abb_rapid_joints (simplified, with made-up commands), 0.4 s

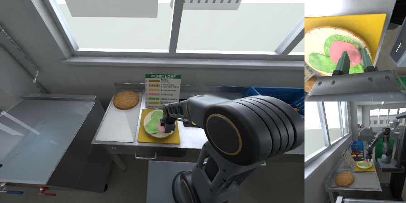R joints -17 4 136 0 38 100, 352 89 67, 2 0 -100, -99 -14 -2, 34. Torso joints 519. Base. Camera 21 170 648, 70 3 -72, 4 -100 0
MoveAbsJ [-17.1,4.3,136.2,-0.4,38.4,99.7], v10, fine, tool0;
g_MoveTo 33.7;
Set_torso [518.6];
Set_base [0.0,0.0,0.0];

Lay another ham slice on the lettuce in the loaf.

MoveAbsJ [-15.7,1.3,134.9,-0.4,42.8,98.2], v30, fine, tool0;
